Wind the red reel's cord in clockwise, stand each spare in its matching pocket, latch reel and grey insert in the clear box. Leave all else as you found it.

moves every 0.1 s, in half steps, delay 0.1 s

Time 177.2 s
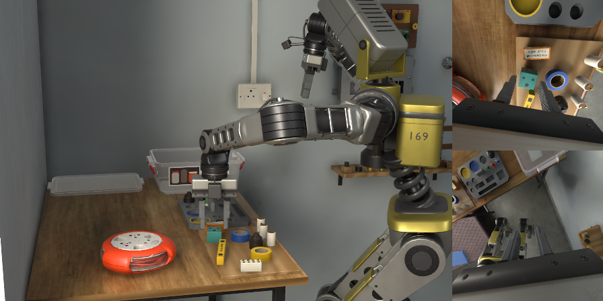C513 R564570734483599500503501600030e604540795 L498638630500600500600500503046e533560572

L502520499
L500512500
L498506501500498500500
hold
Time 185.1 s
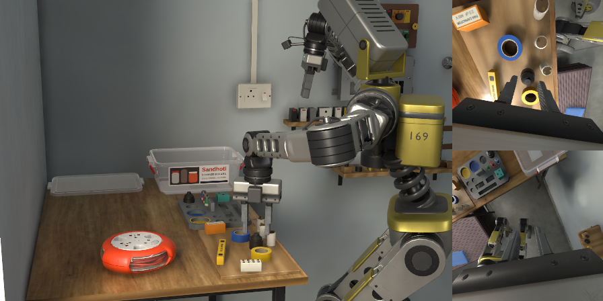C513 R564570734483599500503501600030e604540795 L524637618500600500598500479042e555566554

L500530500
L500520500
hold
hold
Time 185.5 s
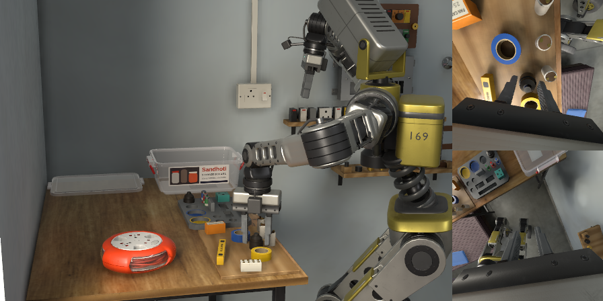C513 R564570734483599500503501600030e604540795 L524643618500600500598500479042e553567555

L500500500
L500500500502500499489
hold
hold
hold
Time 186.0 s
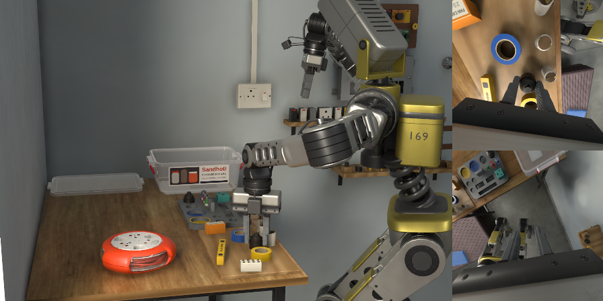C513 R564570734483599500503501600030e604540795 L524643618500600501598500479033e553567555

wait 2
L498474501
L494450507
L480448538500502500500
L461462573499504498500
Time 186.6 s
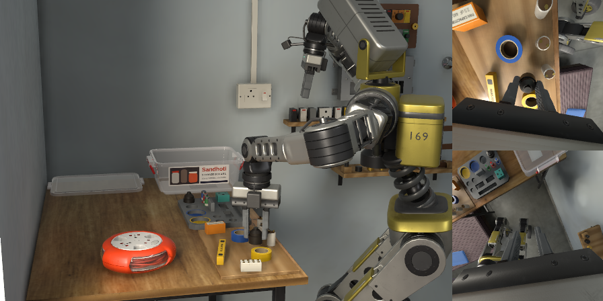C513 R564570734483599500503501600030e604540795 L523637618500600501598500479033e554566555

L447482597499504498500e393466579
L442498603500504500500
L442506605500504500500
L441508606501504502500
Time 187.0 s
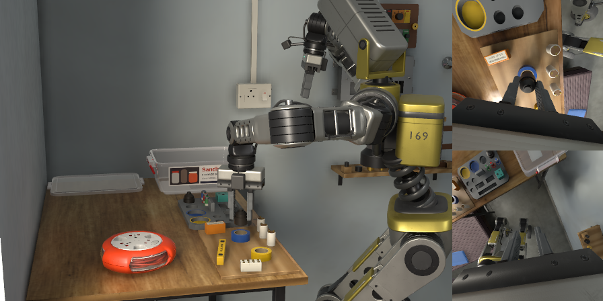C513 R564570734483599500503500600030e604540795 L513633636501600500597499476033e534560570

L441508606501504502500
L438508605501506502500
L440508604
L440510604500504500500e465510611
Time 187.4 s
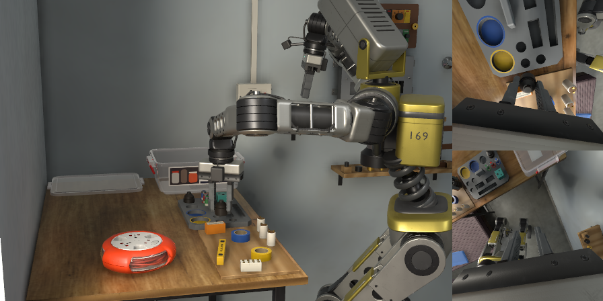C513 R564570734483599500503500600030e604540795 L500634659501600499596499473033e519559593

L440510604500504500500e474512613
L441508602501506502500e484516610
L448508588e494518597
L455510571501504502500
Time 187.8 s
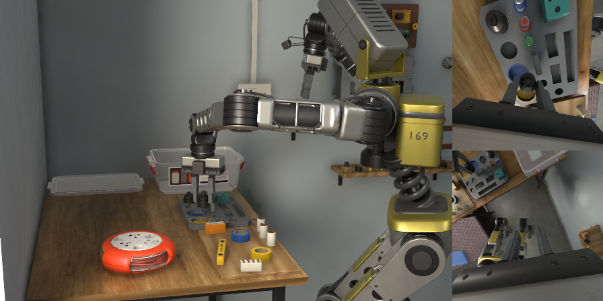C513 R564570734483599500503500600030e604540795 L488636681501600499595499470033e514562617

L468518550
L478522530
L488516512501500502500
hold
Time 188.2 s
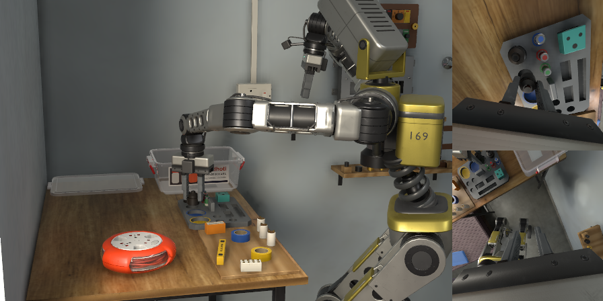C513 R564570734483599500503500600030e604540795 L482639693501600499595499468033e514567632

hold
hold
hold
hold
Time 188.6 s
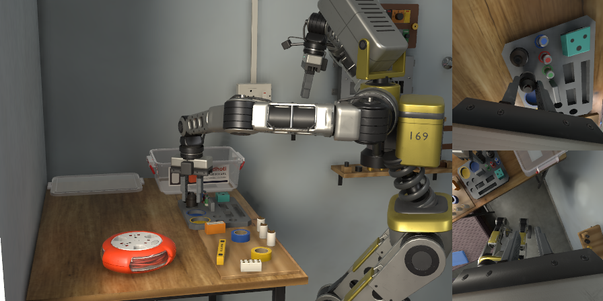C513 R564570734483599500503501600030e604540795 L481640694500600500595500468033e514567632

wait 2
L498502501
L498504501
L500506500
L500506500
L500510500
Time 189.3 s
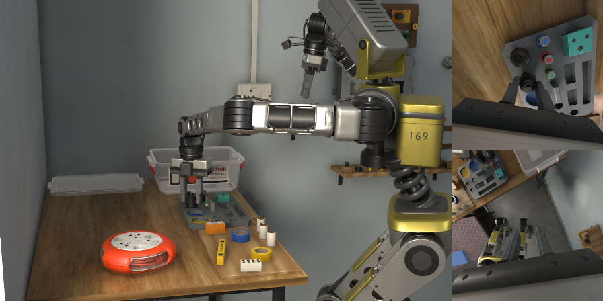C513 R564570734483599500503501600030e604540795 L481641694500600500595500468033e514568632

L500512500
L500512500
L500510500
hold
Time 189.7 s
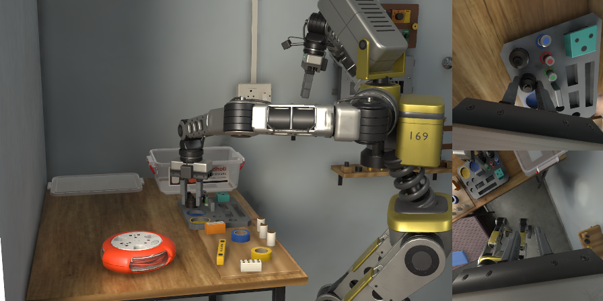C513 R564570734483599500503501600030e604540795 L481643694500600500595500468033e514569633

hold
L500502500500500500507
hold
hold
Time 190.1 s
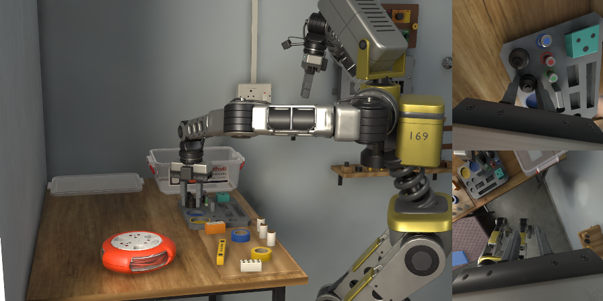C513 R564570734483599500503501600030e604540795 L481644694500600500595500468038e514569633

L500484500
L500460500
L509442485
L520440462500500500505
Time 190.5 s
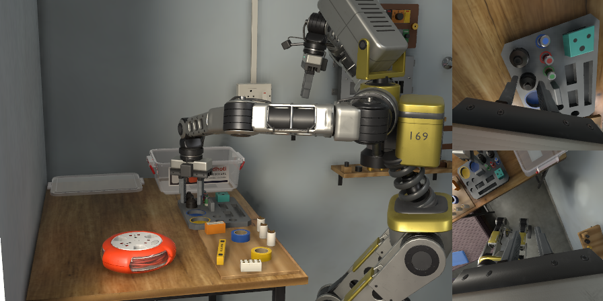C513 R564570734483599500503501600030e604540795 L481640694500600500595500468040e514567632

L535456436
L546480413500502500503
L554498401
L557504397499502498503
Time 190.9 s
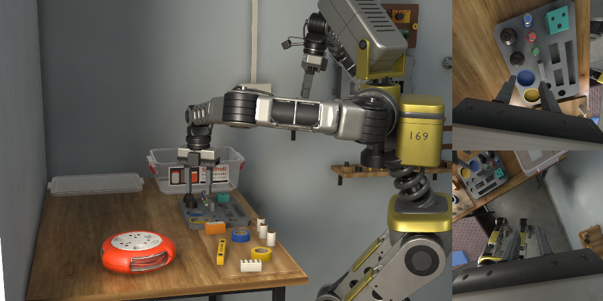C513 R564570734483599500503501600030e604540795 L486631684500600500595500468047e514560616

L557502399
L557502399499500498503e537488398
L557502397500500500500
L557504397500502500503
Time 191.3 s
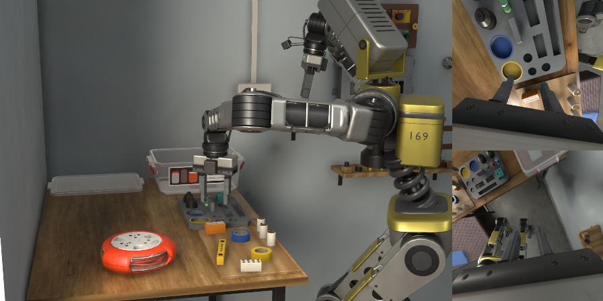C513 R564570734483599500503501600030e604540795 L499631660500600500594500467053e520558593

L554504401
L551502409
L540508429
L525520453
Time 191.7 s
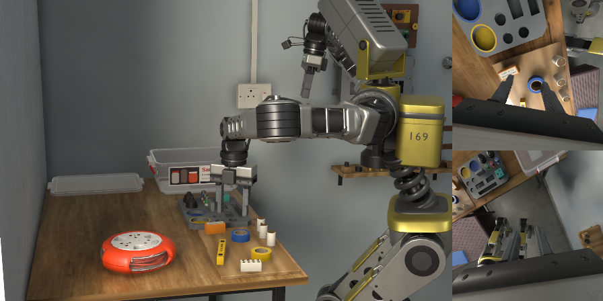C513 R564570734483599500503501600030e604540795 L511632639499600501594501466056e533560572

L512520477
L505510491
hold
hold
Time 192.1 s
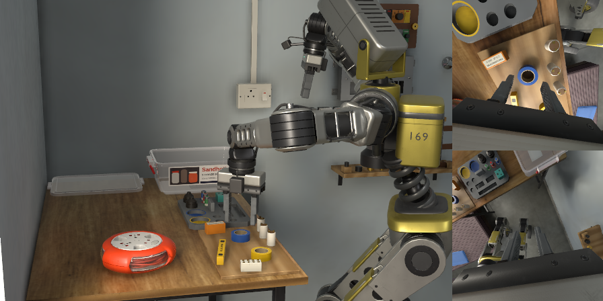C513 R564570734483599500503501600030e604540795 L514635633500600500594501466056e538562566

hold
L501518502
L501534502499500498500
L501536502
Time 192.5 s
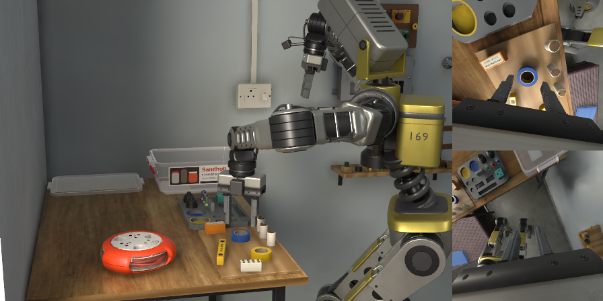C513 R564570734483599500503501600030e604540795 L515637633500600500594500466056e537562567

L498530501
L498518501
L500508500
L500502500
